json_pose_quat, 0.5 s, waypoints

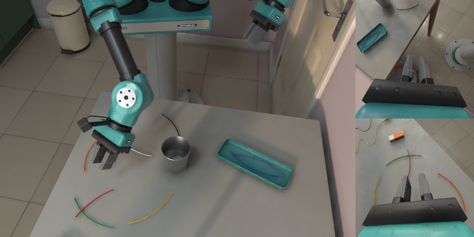R 913 -175 84, 55 -48 -68, -68 -73 -4, 22. L 576 281 206, 32 -55 -77, -95 -18 -27, 13. Camera 1354 -2 768, -64 4 -77, 7 100 -1
{"right": {"position": [0.913, -0.175, 0.084], "rotation": [0.129, 0.850, -0.345, 0.376], "gripper": 0.022}, "left": {"position": [0.576, 0.281, 0.206], "rotation": [0.100, 0.695, -0.634, 0.324], "gripper": 0.013}}

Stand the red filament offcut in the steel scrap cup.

{"right": {"position": [0.948, -0.163, 0.071], "rotation": [0.140, 0.854, -0.313, 0.391]}, "left": {"position": [0.562, 0.284, 0.211], "rotation": [0.103, 0.703, -0.622, 0.330]}}
